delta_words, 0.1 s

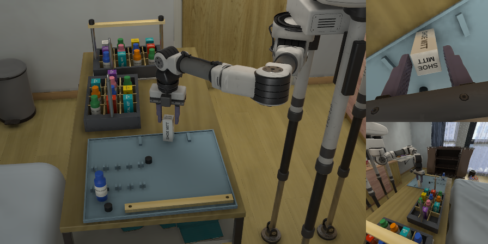R -45 871 1246, 0 100 0, 99 0 -17, 46. Base. Camera 959, 0 58 82, 100 0 0

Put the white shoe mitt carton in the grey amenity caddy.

R down 4 B500500500
